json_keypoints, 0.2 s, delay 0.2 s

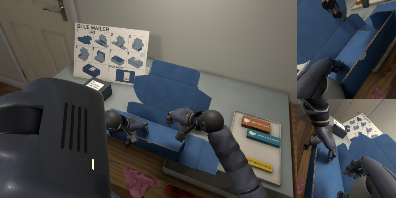R 513 -77 920, 13 12 -98, 52 84 17, 45, tips 16 19 124, 21 77 125, 4 80 125, -12 81 122, -27 83 109. L 476 79 817, -1 1 -100, -93 38 1, 96, tips 15 8 123, 21 -106 124, 4 -106 125, -13 -107 122, -28 -105 102. Base. Camera -27 -184 1601, 67 28 -69, 40 -92 1
{"right": {"points": [497.3, -90.8, 1038.3, 495.5, -103.9, 914.6, 529.5, -49.3, 925.5], "thumb": [15.5, 18.6, 124.1], "index": [21.0, 77.3, 125.5], "middle": [4.4, 80.4, 125.0], "ring": [-12.5, 80.7, 122.0], "little": [-27.3, 82.6, 109.3]}, "left": {"points": [476.2, 77.2, 937.4, 421.8, 100.4, 817.9, 529.3, 56.7, 816.9], "thumb": [15.5, 7.9, 123.0], "index": [21.3, -106.0, 123.9], "middle": [3.9, -106.1, 125.1], "ring": [-12.9, -106.6, 121.7], "little": [-27.9, -104.7, 102.0]}, "base": [0.0, 0.0, 0.000]}

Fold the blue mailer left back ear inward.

{"right": {"points": [516.6, -44.4, 996.8, 509.0, -78.5, 876.5, 526.0, -8.9, 877.1], "thumb": [15.3, 13.0, 124.2], "index": [20.8, 80.0, 125.1], "middle": [4.4, 79.4, 124.9], "ring": [-12.5, 80.5, 121.9]}, "left": {"points": [478.0, 77.9, 928.1, 424.2, 100.3, 810.9, 520.8, 61.1, 805.5], "thumb": [15.2, 8.0, 122.9], "index": [21.3, -106.7, 123.9], "middle": [4.8, -94.8, 127.4], "ring": [-12.9, -106.4, 121.8], "little": [-28.6, -104.7, 102.2]}}
